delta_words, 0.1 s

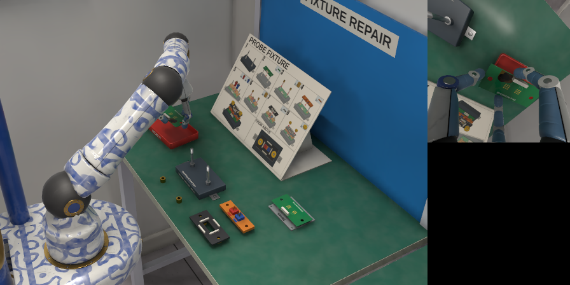R -109 1033 1518, -1 100 -2, -57 1 82, 60, tips 0 -36 147, 33 19 146, -34 19 147. Base. Camera 1131, 0 60 80, 100 0 0

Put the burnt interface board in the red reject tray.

R left 17 down 18 away 40 tipaway 1 ccw 1 close 15t500503500i496498499m504499500 B500500500
